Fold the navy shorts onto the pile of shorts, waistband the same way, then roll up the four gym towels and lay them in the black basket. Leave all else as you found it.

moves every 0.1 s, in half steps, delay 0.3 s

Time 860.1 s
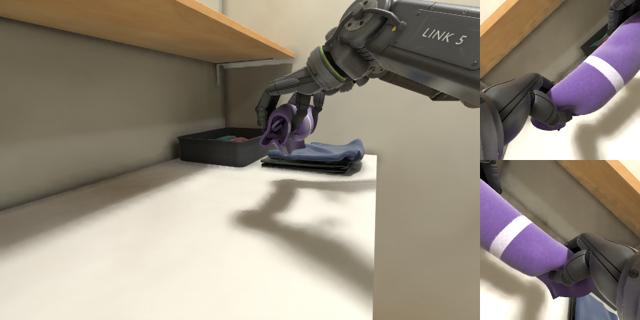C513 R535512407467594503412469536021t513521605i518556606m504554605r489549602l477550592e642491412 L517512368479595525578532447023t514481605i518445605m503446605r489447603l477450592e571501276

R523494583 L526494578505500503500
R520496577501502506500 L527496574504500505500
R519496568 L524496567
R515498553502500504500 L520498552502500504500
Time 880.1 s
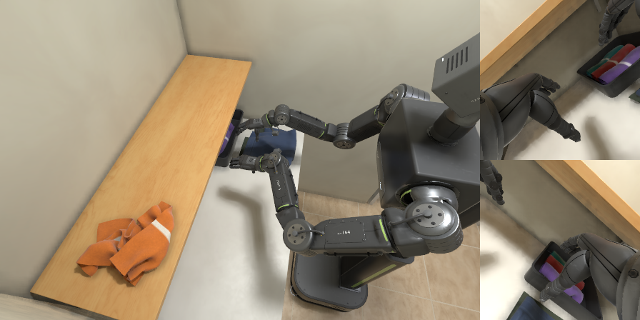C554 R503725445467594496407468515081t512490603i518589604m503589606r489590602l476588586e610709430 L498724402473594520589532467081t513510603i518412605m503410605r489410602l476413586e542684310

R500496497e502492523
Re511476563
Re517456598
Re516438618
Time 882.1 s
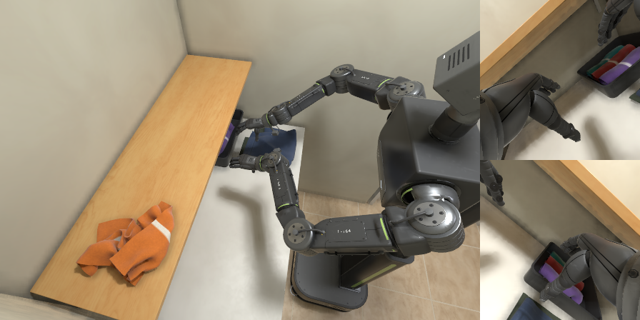C554 R503724445466594496407467515081t513491604i518587604m503589605r489589602l476588586e605665471 L498724402473594520589532467081t513509604i518413605m503411605r489411602l476413586e542684310

R535454405504504510500t500505500i500495500m500490500r500495500l500491502 L506454388502502514500t500495500i500505500m500505500r500505500l500510502
R533448405504504510500t500509500i500494500m500498500r500495500 L502448387502502514500i500505500m500505500r500505500l500506501
R524440410505504512500t500501500i500499500m500499500r500499500l500499500 L501438391502502514500t500496500i500501500m500501500r500503500l500505500
R517436414505504512500t500504500i500498500m500498500r500497500l500499500 L498432397502500514500t501486499i500506500m500503500e509464397
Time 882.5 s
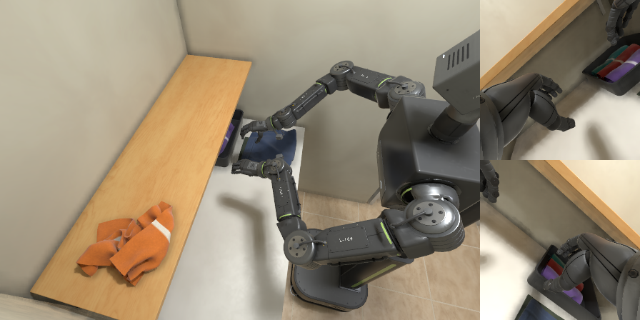C554 R506721437463593498408464516054t513506605i518570605m503574605r489573602l477576591e605663472 L498720392469593521587537466053t513492604i518426605m503426605r489427602l477422590e542683299

R508428420507502510500t500500499i500501500 L495422402501498513500t499500500i500501500m500501500e507456407
R502422428505500509500t500501500r500499500 L491414410499496511500t500503500i500502500m500502500e504448418
R496416436505496506500 L488406419498494510500e502446431
R493410444505494506500 L486400429498494510500t500503500e500444443
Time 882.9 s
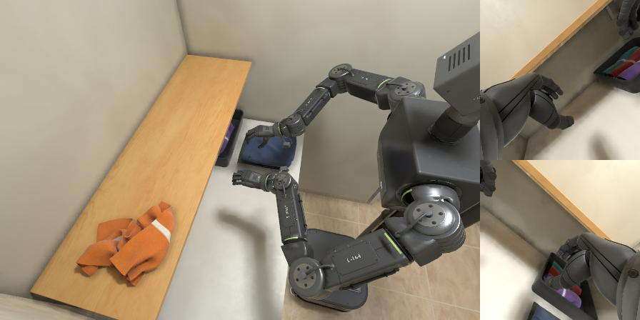C554 R510712422458591502411458517045t513510605i518567605m503569605r490569602l477571592e602665470 L498711375462589523583544466043t513486604i518431605m503430605r489431602l477430592e543680281

R491406449505494506500e455468487 L485396436497492508500e498444450
R491404451505494506500e451458485 L481392441497494508500e498442456
R491402449505494506500e448454482 L479392441498494507500e500442459
R487402447504494504500e447456478 L473392444497496506500e500440462
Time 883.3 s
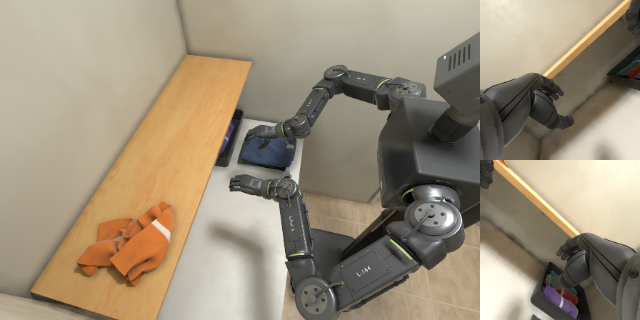C554 R509699412454589504412454515043t513511605i518567605m503567605r490568602l477569592e596664467 L496697361456587522581549468044t513488604i518433605m503432605r489432602l477430592e543672268

R484406444503492503500e445460472 L464394449497498500500e500438470
R478412444503492500500e445460466 L454396455496500496500e494436478
R470418446500492497500e445460464 L441398462496502493500
R461422446502492496500e442458458 L429404464496502493500
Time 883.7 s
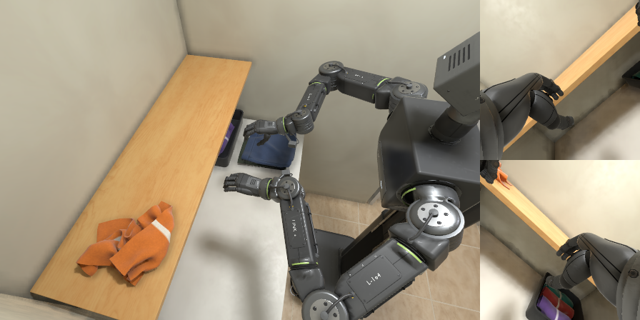C554 R507683404451587505413451511043t513511605i518567605m503567605r490568602l477569592e588657465 L492680352451585519580552470044t513489604i518433605m503432605r489432602l477430592e543662261

R453426443500492494500e441444453 L419412465498504491500
R448430437500492494500e439426445 L413424461498506491500
R445436428499492493500e442412439 L406438456496510490500e491470505
R443444422499492493500e446406432 L400454447496514490500e487468515
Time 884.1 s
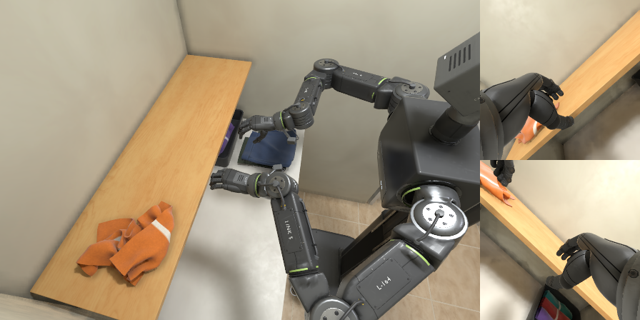C554 R502670395452588504413452506043t513511605i518567605m503567605r490568602l477569592e579651459 L483664345454587517581549469044t513489604i518433605m503432605r489432602l477430592e542652258

R444454418499492490500e448420423 L395466444495518488500e485470519
R446462420499494490500e451442417 L398476444495520488500
R451472426499494490500e458466422 L405482449495518491500
R458480436499494493500 L418488455496516493500
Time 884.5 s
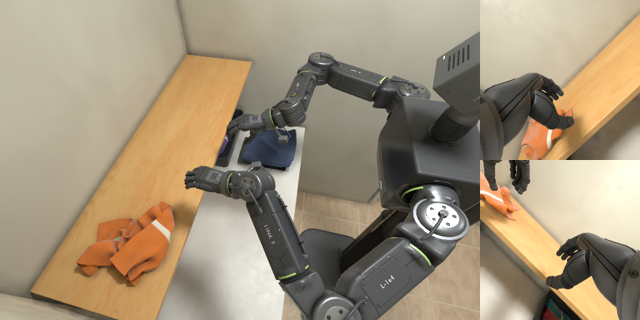C554 R493660384456590502410456502043t513511605i518567605m503567605r490568602l477569592e569638450 L468654339461590517583543463044t513489604i518433605m503432605r489432602l477430592e540646259

R468490450 L436492466496512496500
R479494465500496497500 L456496475496508496500
hold
L492500497
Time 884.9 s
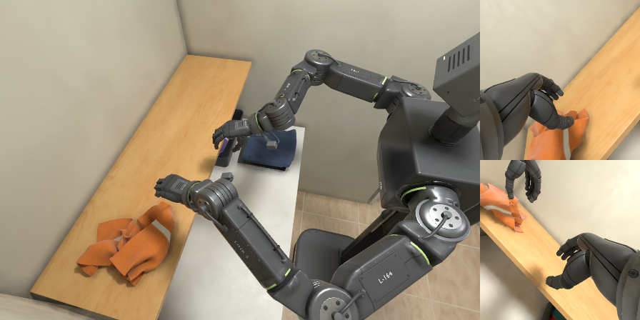C554 R484655371461592500408461499043t513511605i518567605m503567605r490568602l477569592e562630438 L451651330469593519581536454044t513489604i518433605m503432605r489432602l477430592e537642263

hold
R504498502
hold
hold
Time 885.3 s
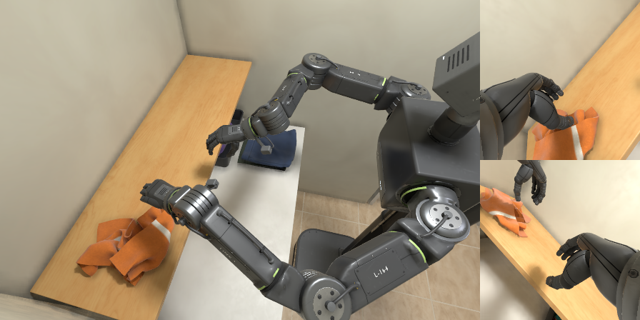C554 R481654367463593500407463498043t513511605i518567605m503567605r490568602l477569592e560629433 L445650327472594518580534450044t513489604i518433605m503432605r489432602l477430592e536640267

hold
hold
R504498504 L505498506
hold
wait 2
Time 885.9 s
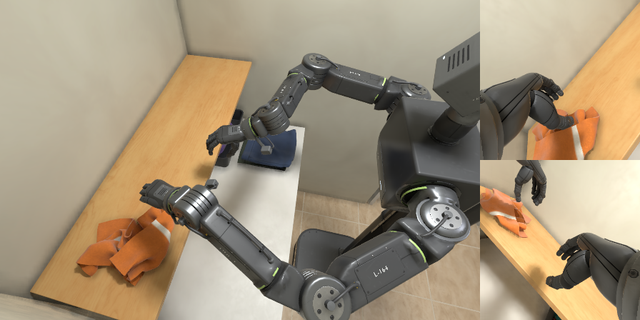C554 R481654367463593500407463498043t513511605i518567605m503567605r490568602l477569592e560630433 L445651327471594518580534450044t513489604i518433605m503432605r489432602l477430592e535640267

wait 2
Lt500501500i500498500
Lt500507501i500492501m500495501r500508498l500502500
Lt500514501i501487501m501488501r501526486l502517497
Lt500518499i502482499m502482500r502532469l505535482
Lt500515498i502488499m502483499r502524459l505532467
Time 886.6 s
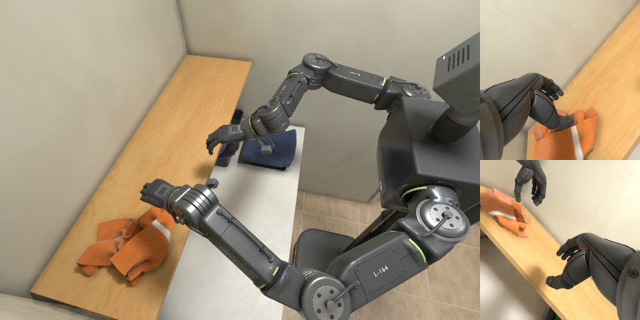C554 R481654367463593500407463498043t513511605i518567605m503567605r490568602l477569592e560630433 L445650327471594518580534450044t513489604i518432605m503432605r489432602l477430592e535640267

Li501492498r501509468l502518464
Ll500503478
Ll500500490
hold
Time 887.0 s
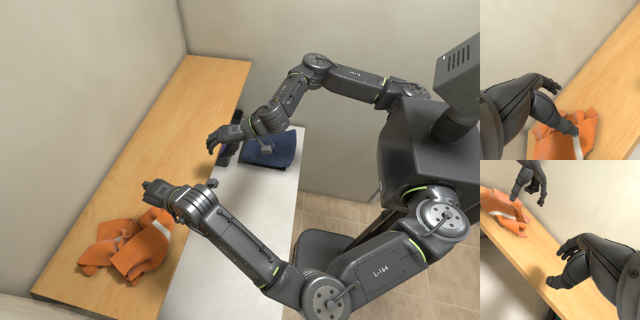C554 R481654367463593500407463498043t513511605i518567605m503567605r490568602l477569592e560630433 L445650327471594518580534450079t513506604i520414605m505415606r491465572l481464575e535640267

Ll501500498
Rt500497500i500504500m500502500r500499500
Rt500491501i501511501m500507501r500487496l500497500
Rt500484500i501515501m501515501r501474483l504476493
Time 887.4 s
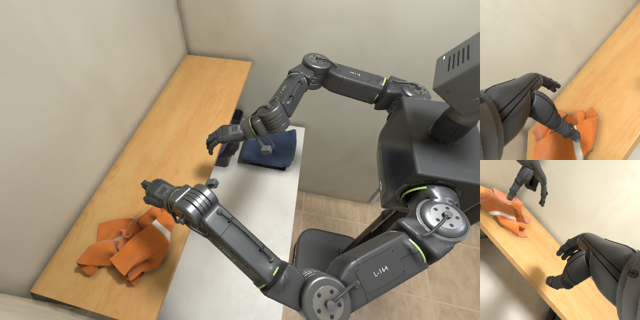C554 R481654367463593500407463498043t513511605i518567605m503567605r490568602l477569592e560630433 L445650327471594518580534450081t512510603i520411604m505410605r491466556l482468551e535640267

Rt500482499i502517499m502518500r502468463l506463475
Rt500487498i501511498m502515499r502480460l504470462
Rr501492475l501488469
Rl500500482
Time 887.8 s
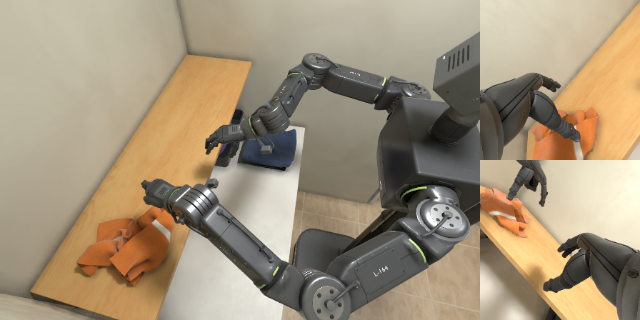C554 R481654367463593500407463498067t513500605i519581607m504578606r490548591l480554589e560630433 L445650327471594518580534450081t512511603i520411604m505410605r491466556l482467551e535640267

Rr500500498l500501494
Rr500500497l501500497
B505500502
B513499507
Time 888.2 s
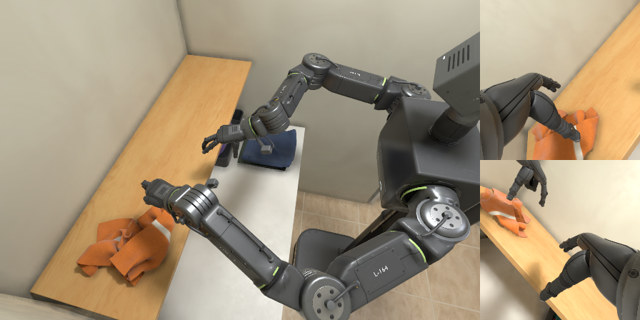C554 R481654367463593500407463498081t512490603i520589604m506589605r492533559l482533552e560630433 L445650327471594518580534450081t512511603i520411604m505410605r491466556l482467551e535640267

B523499512
R494504505 B532498516
B539498519
B544498522
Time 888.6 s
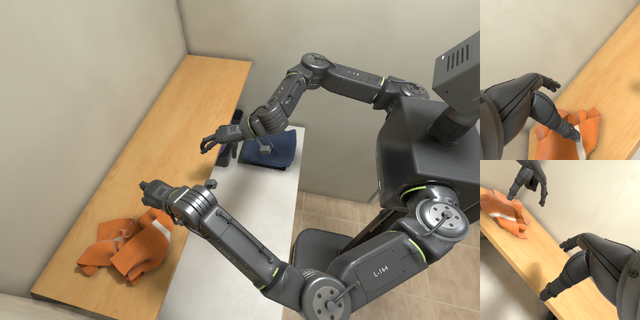C554 R479654366462593499408462496081t512490603i520589604m506590605r492533556l482533551e557630433 L444650326471594518580534451081t512511603i520411604m505410605r491466556l482467551e534640267

B547498524
B549498525
B547498524
B544499523
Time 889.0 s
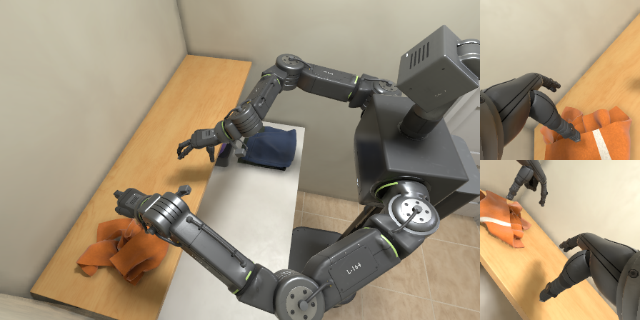C554 R460655362463593497408463491081t512490603i520589604m506590605r492533556l482533550e538630433 L428651320470594516583534456081t512511603i520411604m505410605r491466556l482467551e523640267

B539499520
B532499516
B523498512
B514499507
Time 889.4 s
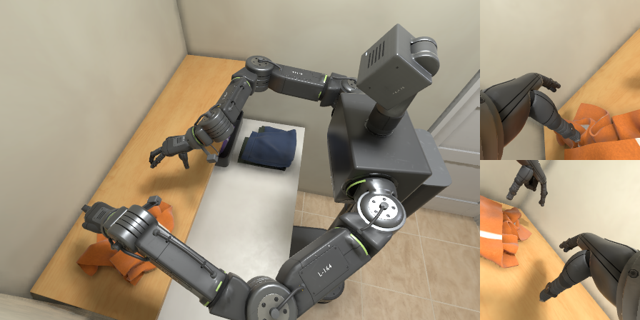C554 R442655355463593494408463485081t512490603i520589604m506590605r492533556l482533550e514630432 L412651311469594514586534462081t512511603i520411604m505410605r491466556l482467551e511640264

hold
hold
hold
hold
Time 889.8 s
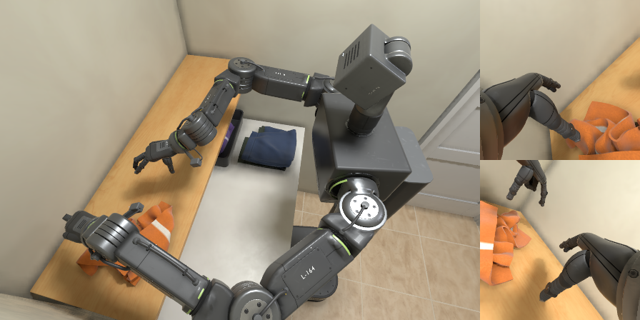C554 R433655352463593493409463482081t512490603i520589604m506590605r492533556l482533550e501629430 L405651307469594513587534464081t512511603i520411604m505410605r491466556l482467551e505640262

hold
hold
hold
hold
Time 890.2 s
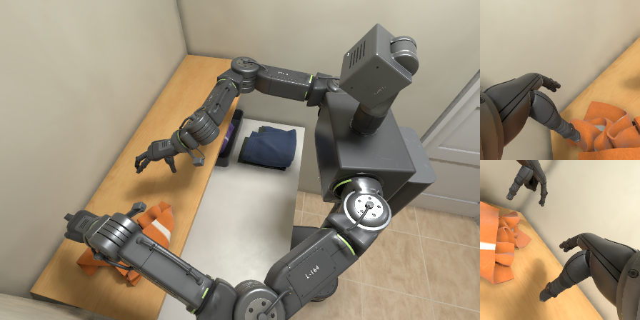C554 R435654352463593493409462482081t512490603i520589604m506590605r492533556l482533550e501630430 L406650306468594513587534464081t512511603i520411604m505410605r491466556l482467551e504640262

hold
hold
hold
hold
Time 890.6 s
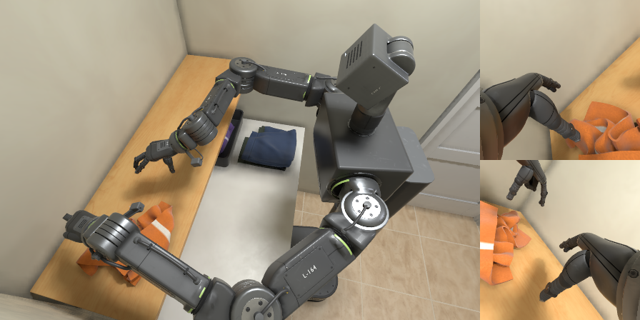C554 R434654352463593493409463482081t512490603i520589604m506590605r492533556l482533550e500630430 L405651307469594513587534464081t512511603i520411604m505410605r491466556l482467551e504640262

R500500500500500497500t500501500i500496501m500498500 L503498500502496496500t500494501i500501500m500502500
R503500497t500507501i500491501m500493500 L506498497502490493500t500488501i500507501m500507500
R503500492500502494500t500511501i500487501m500488500 L510498493505482487500t500484501i500512501m500512500
R503502489502502493500t500515501i500488500m500488500 L512498492506478483500t500487500i500514500m500512500
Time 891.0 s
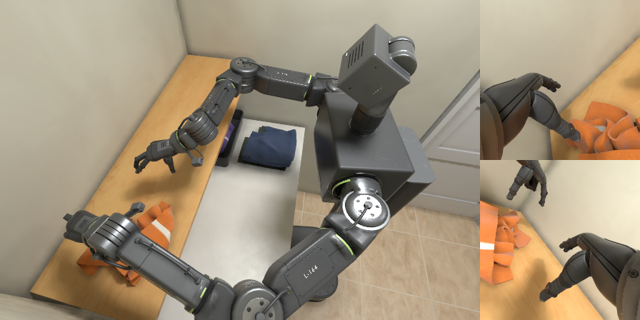C554 R434654352463593493409463482081t512490603i520589604m506590605r492533556l482533550e500630430 L405651307469594513587534464081t512510603i520411604m505410605r491466556l482467551e504640263

R502504487502502490500t500512500i500489500m500488500 L512500489508474482500t500490500i500512500m500512500
R502506487502502490500t500512500i500489500m500488500 L510500488508474479500t500494500i500505500m500511500
R501508489501502489500t500502500i500499500m500495500e497494476 L510502488508474479500t501485499i500505500m500506499r500500499l500500499
R502510487501502489500t501514499i500495499m500495499r500501498l500500499e497488473 L510502488508474479500t500498500i500502500m500501500r501500500
